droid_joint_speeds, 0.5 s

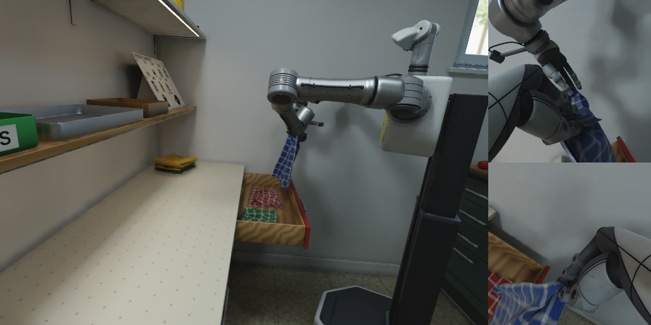R joints 72 69 -71 123 69 -103 133, 596 -314 1101, -7 15 -99, 41 -90 -17, 0, tips 16 36 134, 25 51 135, 7 53 136, -12 52 131. L joints 86 39 -104 112 -31 -24 121, 519 -157 1104, 21 -52 -83, -31 77 -56, 0, tips 17 -40 135, 26 -52 135, 7 -53 137, -11 -51 131. Torso joints 820. Base. Camera 141 1264 1313, 43 -87 -26, -89 -46 7

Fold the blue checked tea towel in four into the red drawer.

[-0.12, 0.26, 0.03, 0.30, -0.02, 0.06, 0.06, 1.00, 0.000, 0.000, 0.000, 0.000, 0.000, 0.000, 0.000, 0.000, 0.000, 0.000, 0.000, 0.000, 0.09, -0.20, -0.13, 0.18, 0.14, -0.37, -0.07, 1.00, 0.000, 0.000, 0.000, 0.000, 0.000, 0.000, 0.000, 0.000, 0.000, 0.000, 0.000, 0.000, 0.012, 0.000, 0.000, 0.000]
